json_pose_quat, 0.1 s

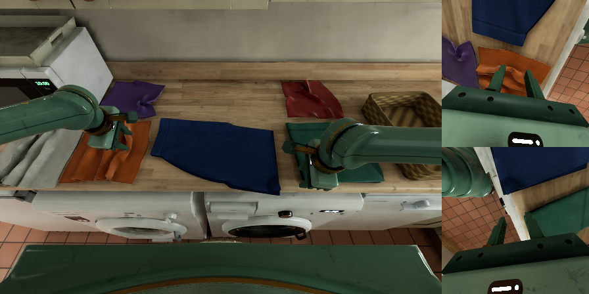R 316 -233 1044, 15 -1 -99, 98 -12 15, 40. L 437 302 1051, 30 -2 -95, -95 6 -30, 40. Base. Head 0 56. Camera 96 0 1521, 56 0 -83, 0 -100 0
{"right": {"position": [0.316, -0.233, 1.044], "rotation": [0.052, 0.747, 0.661, 0.051], "gripper": 0.040}, "left": {"position": [0.437, 0.302, 1.051], "rotation": [0.102, -0.676, 0.721, -0.112], "gripper": 0.040}, "base": [0.000, 0.000, 0.000], "head": [0.001, 0.980]}

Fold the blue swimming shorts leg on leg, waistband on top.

{"right": {"position": [0.319, -0.229, 1.037], "rotation": [0.047, 0.747, 0.661, 0.046], "gripper": 0.033}, "left": {"position": [0.446, 0.298, 1.050], "rotation": [0.092, -0.711, 0.689, -0.106]}}
